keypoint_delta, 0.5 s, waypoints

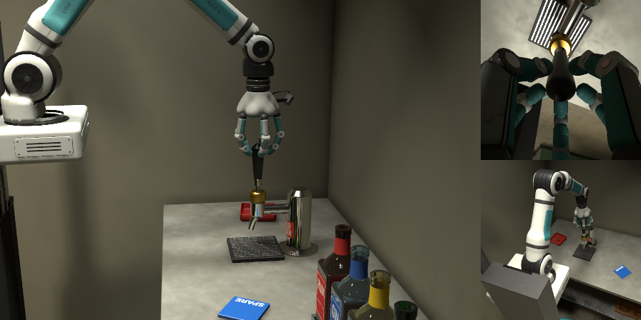R 44 346 1397, 1 100 0, -33 0 -94, 38, tips 0 -27 146, 26 -9 146, 16 22 146, -16 22 146, -25 -8 146. Camera 623, 0 26 97, 100 0 0

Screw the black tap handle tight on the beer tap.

R500501500440499493559499507t500499500i501500500m500500500r500501501l499500500
